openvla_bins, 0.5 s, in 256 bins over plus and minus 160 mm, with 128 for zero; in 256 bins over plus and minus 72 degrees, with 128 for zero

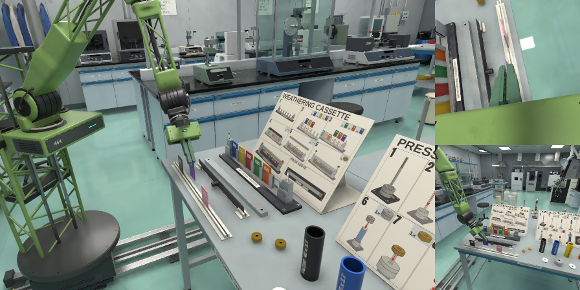R -82 65 903, 30 92 -24, -91 20 -37, 2. Base. Camera 519, -4 -92 -40

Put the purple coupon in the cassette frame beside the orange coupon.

202 111 102 128 128 127 0 128 128 128
